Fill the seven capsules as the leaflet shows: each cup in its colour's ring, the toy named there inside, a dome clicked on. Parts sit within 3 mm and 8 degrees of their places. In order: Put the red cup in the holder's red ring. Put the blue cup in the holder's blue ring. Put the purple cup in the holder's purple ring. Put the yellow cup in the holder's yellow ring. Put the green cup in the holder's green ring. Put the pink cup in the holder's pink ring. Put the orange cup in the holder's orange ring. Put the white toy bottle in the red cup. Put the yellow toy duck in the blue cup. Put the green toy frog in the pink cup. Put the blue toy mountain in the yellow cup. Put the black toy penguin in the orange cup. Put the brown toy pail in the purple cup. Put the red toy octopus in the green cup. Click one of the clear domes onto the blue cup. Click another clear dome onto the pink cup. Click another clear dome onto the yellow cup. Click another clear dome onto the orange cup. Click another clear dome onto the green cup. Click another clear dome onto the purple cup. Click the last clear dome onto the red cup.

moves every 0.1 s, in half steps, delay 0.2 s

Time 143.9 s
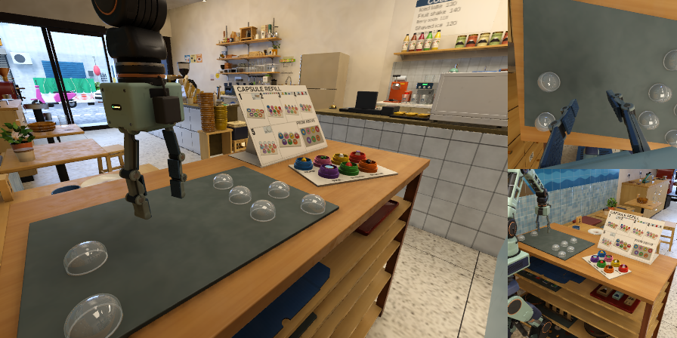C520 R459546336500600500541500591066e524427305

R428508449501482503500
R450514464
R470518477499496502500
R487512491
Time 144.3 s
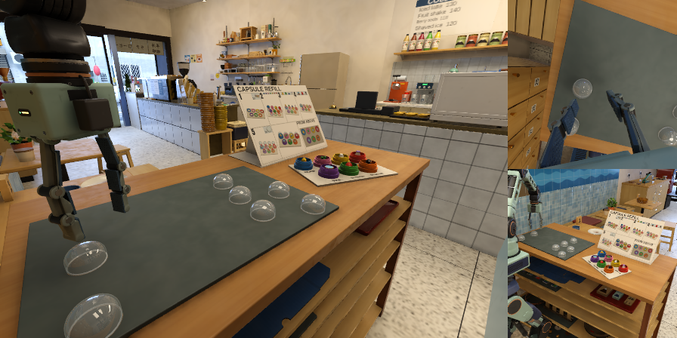C520 R441547323501600501528499596066e514434302

R497504498
hold
hold
R500500500
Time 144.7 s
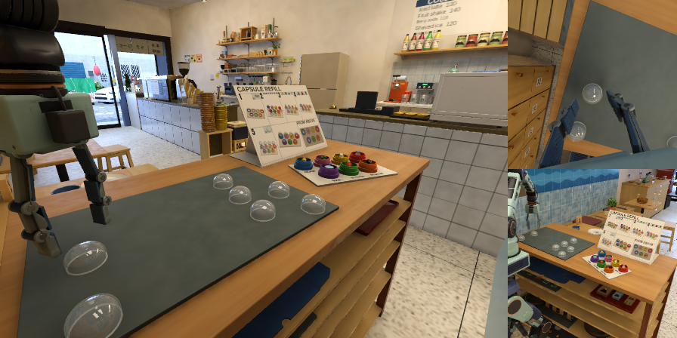C520 R437549320500600500526500597066e511437301

hold
hold
R500508500500508500500
R500520500500516500500
R500534500500514500500
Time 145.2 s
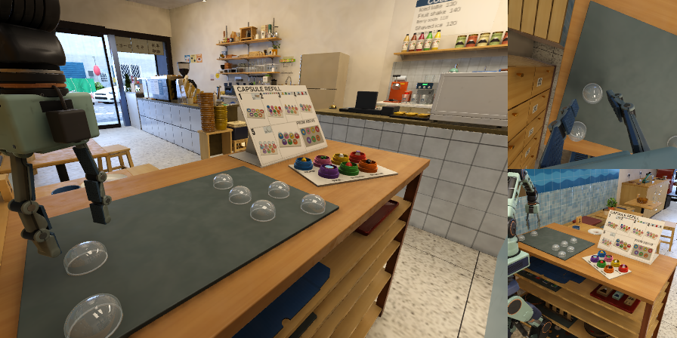C520 R437549320500600500527500596066e512436301

R501544503500508500500
R502544501500504500500
R500536500
R500520500
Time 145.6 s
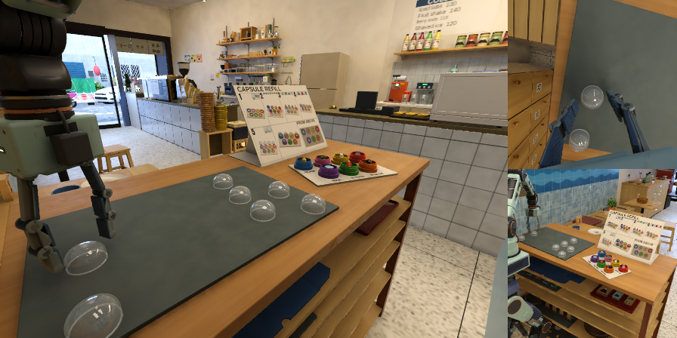C520 R437557320500600500535500594066e509439301

hold
hold
R500498500500500500482
hold
hold
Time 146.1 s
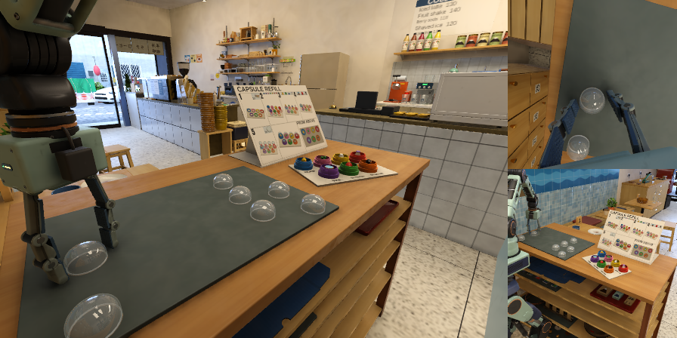C520 R437561320500600500536500593066e507441302

hold
hold
hold
R500500500500500500495
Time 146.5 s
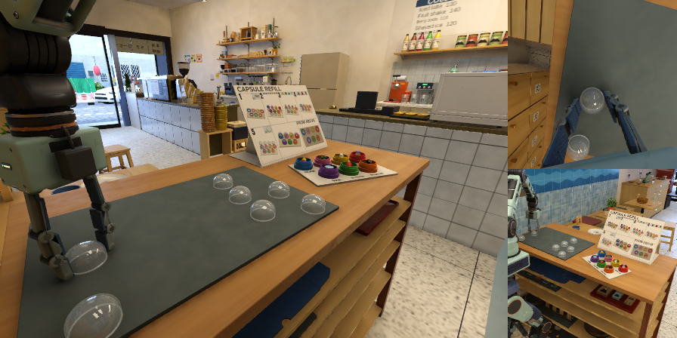C520 R437561320500600500536500593052e507441302

hold
hold
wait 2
R500476500e505490489
R503452502
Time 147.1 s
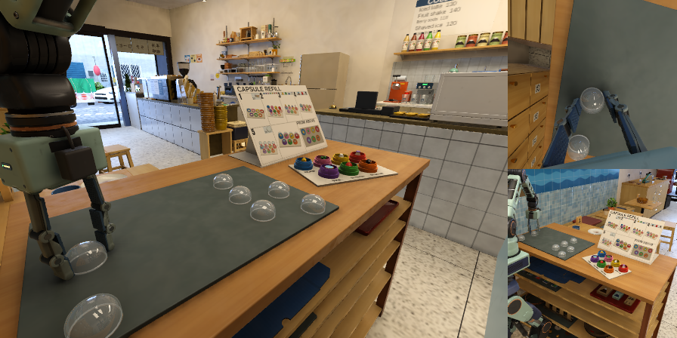C520 R437561320500600500536500593051e507441302

R516438516500502500500
R534440535501506498500
R549456552500518500500
R560478562500530500500
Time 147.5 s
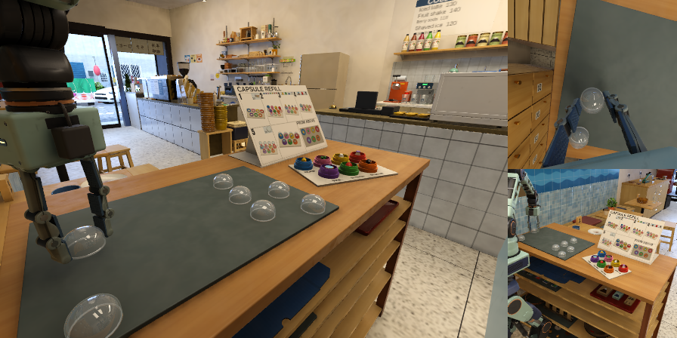C520 R438552322500600500536500593051e511437300

R567492569498532499500
R571498574498530499500
R573498578500532500500
R571498574501530498500
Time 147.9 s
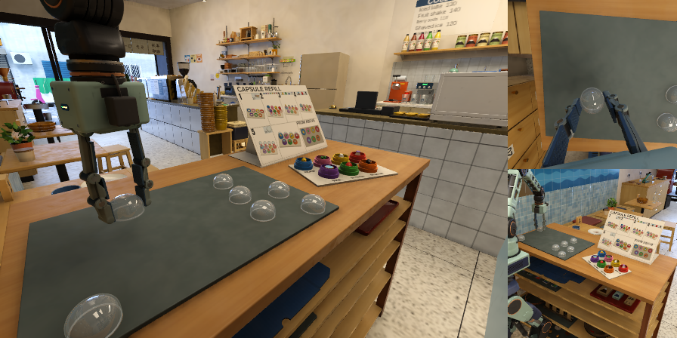C520 R450546334500600500552500585051e519430303

R573496575501528498500
R573498575500528500500
R576498577500530500500
R573498575501528498500
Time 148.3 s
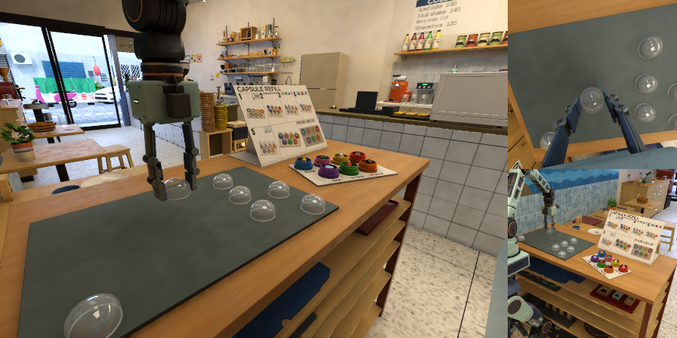C520 R466545351500600500570500571051e526427308

R574498576501528498500
R574498576500528500500
R574496576500530500500
R573498575501530498500
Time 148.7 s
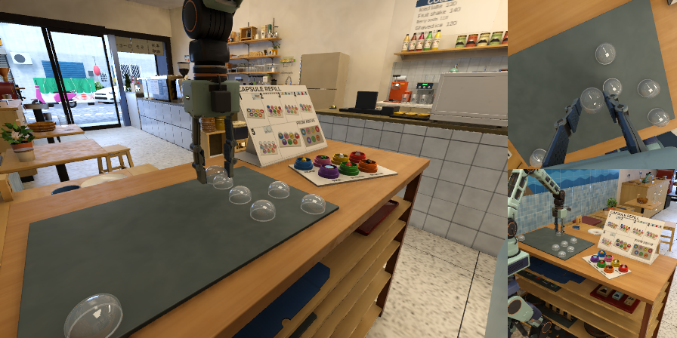C520 R482545368500600500584500554051e531426314

R573498578501528498500
R573498575500528500500
R574496576502530501500
R573498575503528499500
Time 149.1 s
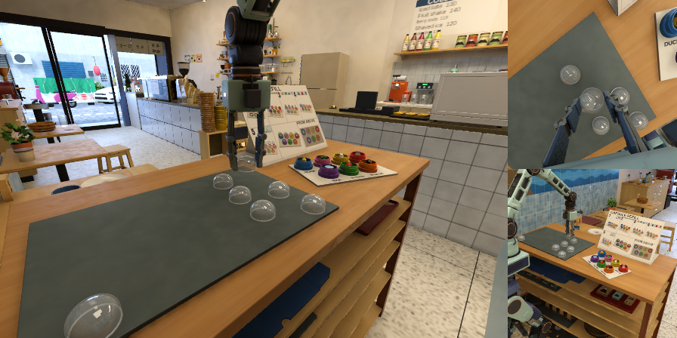C520 R498544385500600500594500534051e535427321

R573498578501528498500
R574498576500530500500
R574498576502530501500
R573498575502528501500
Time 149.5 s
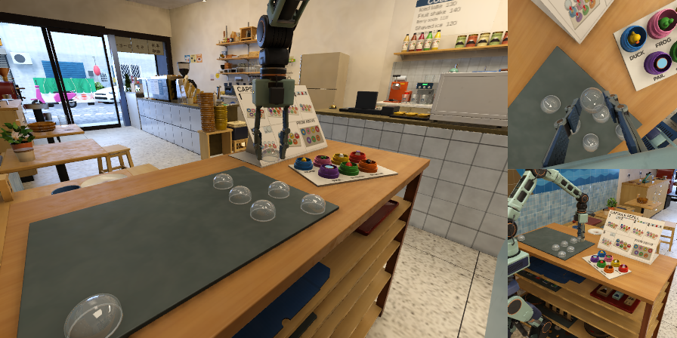C520 R512544400500600501599500515051e539430330

R573498575500530500500
R569500573501532498500
R562502563503528499500
R549506549503522499500
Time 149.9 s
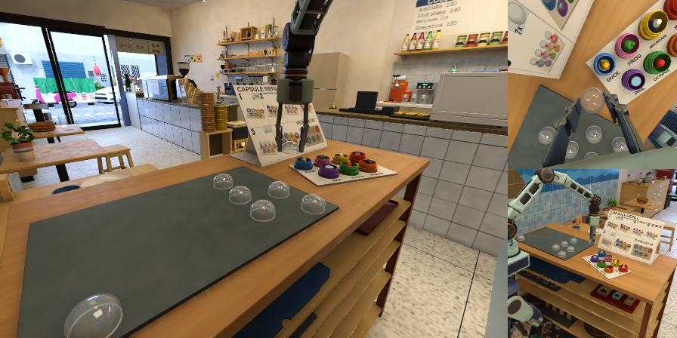C520 R529543419500600500599500490051e543437340

R534512535
R521518523
R509512511
hold
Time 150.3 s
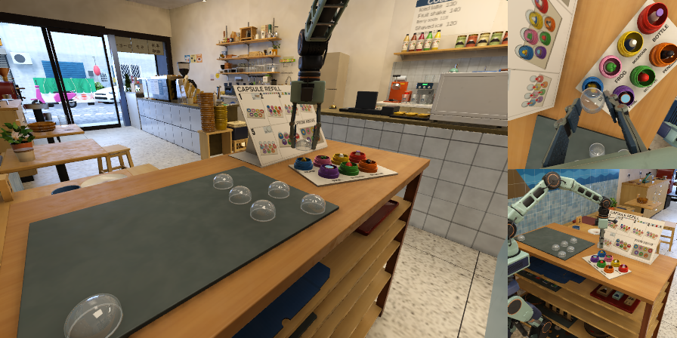C520 R540545431500600500596500473051e547443348

R500500500
hold
R500500500499502502500
hold
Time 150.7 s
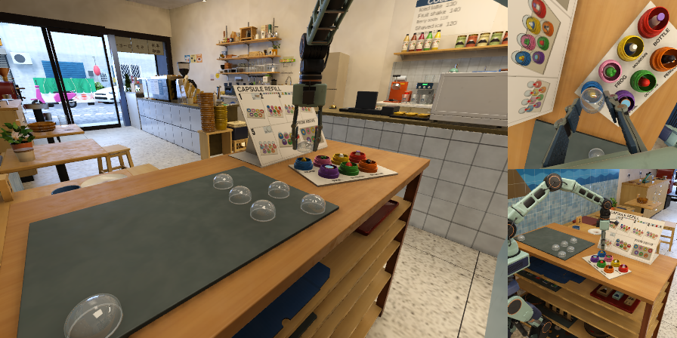C520 R542546432500600501597500474051e547445350

R500500500500500500500
hold
hold
hold
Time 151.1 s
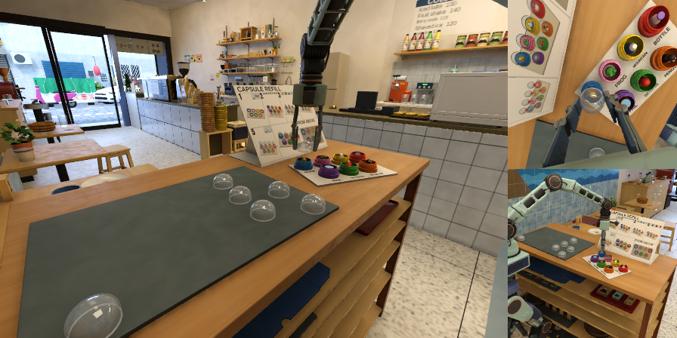C520 R542546432500600500596500473051e547445350

R500516500
R498530499
R500536500
R500530500
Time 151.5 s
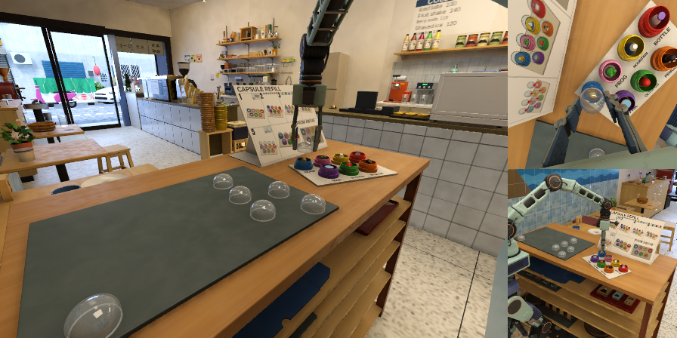C520 R541547432500600501596500473051e547445350

R500524500
R500518500500500500510
hold
R500506500
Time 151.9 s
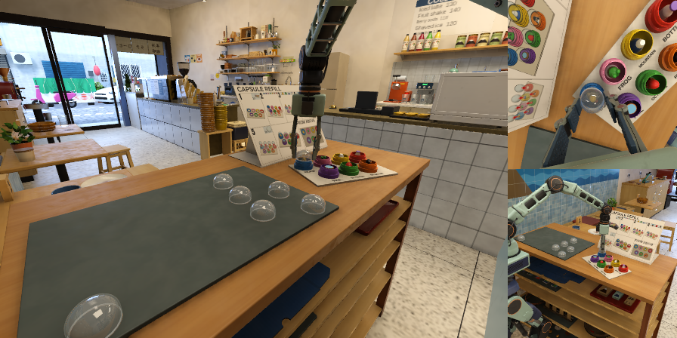C520 R541554432500600500596500473051e546448352

hold
hold
R500500500500500500490
hold
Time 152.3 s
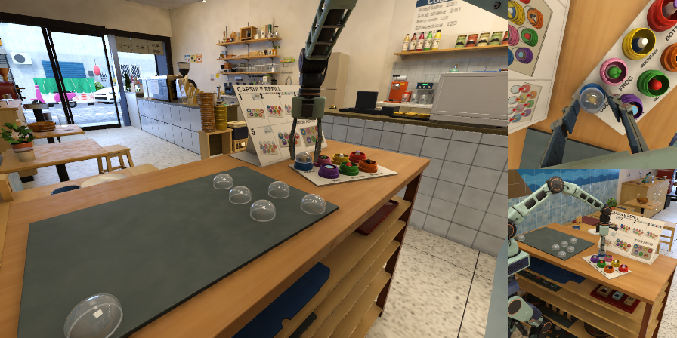C520 R541555432500600500596500473061e546448352

hold
hold
R500500500500500500507
hold
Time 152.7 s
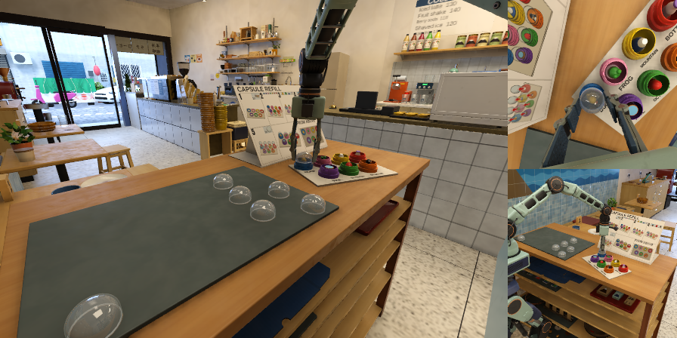C520 R541555432500600500596500473052e546448352

hold
hold
R500496500
R500484500
R499472502
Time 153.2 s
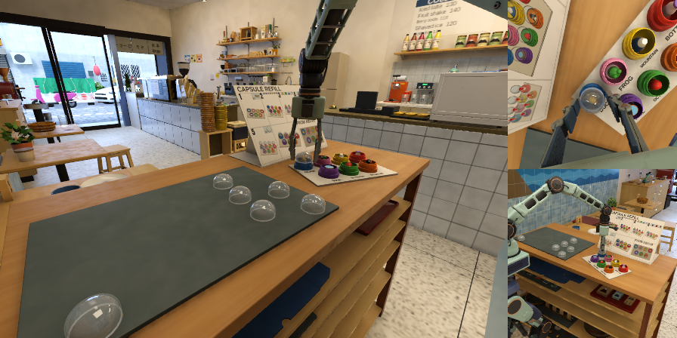C520 R541555432500600500596500473060e546448352

R499466502e494490491
R500466500e495490489
R500478500
hold
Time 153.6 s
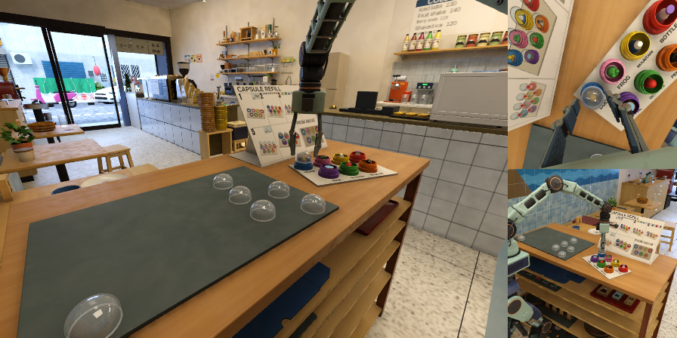C520 R541550432500600500596500473060e546447351

R500500500
R500500500500500500460
R500500500500500500460
R500502500500500500460
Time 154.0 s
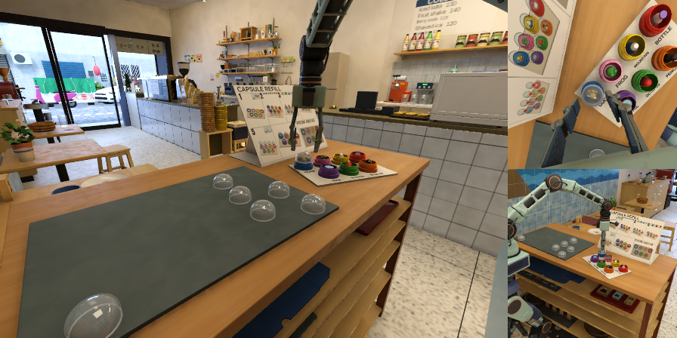C520 R541547432500600500596500473060e546446350

hold
hold
hold
hold
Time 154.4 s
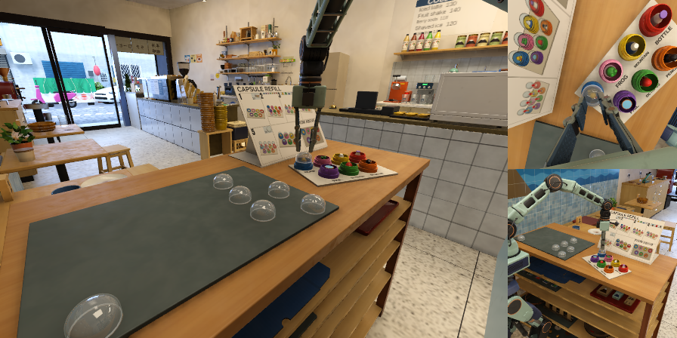C520 R541547432500600500596500473027e546446350

R500508500
R500516500
R500520500
R498526499
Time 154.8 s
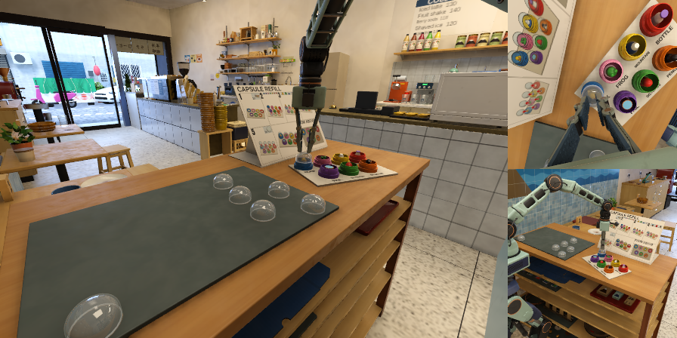C520 R541548432500600501596500473017e546446350

R498534499
R498538499
R498538499
R498536499
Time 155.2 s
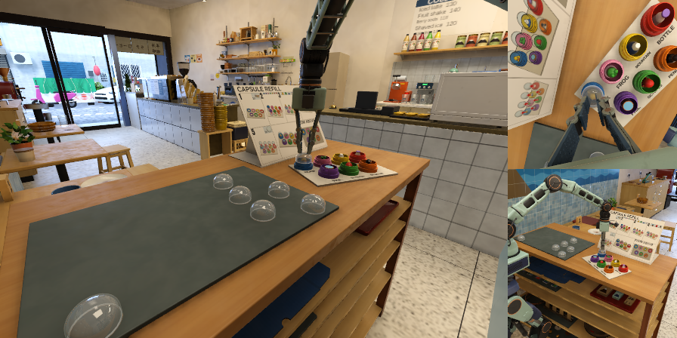C520 R541549432500600501596500473018e546446350

R498520499
R499506497
R498496499
R500490500500500500540
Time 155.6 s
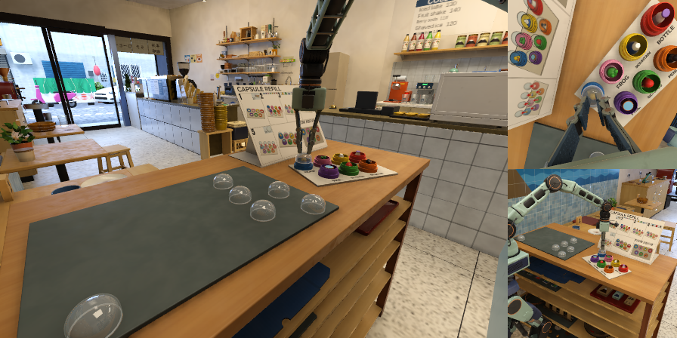C520 R541549432500600501596500473017e546447350

R500490500500500500540
R501494498500500500540
R500500500500500500540
R500500500500500500540
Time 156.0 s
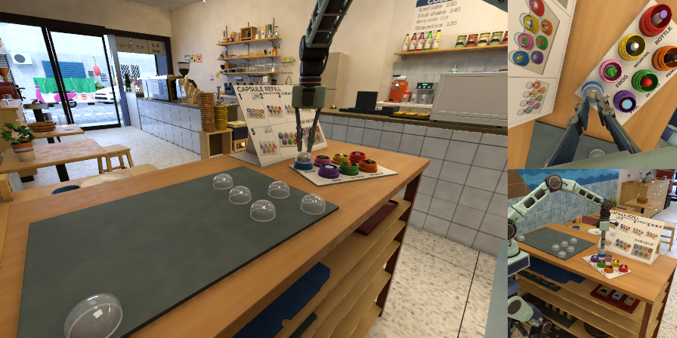C520 R541547432500600501596500473017e546446350

R500500500500500500540
R500500500500500500532
hold
hold
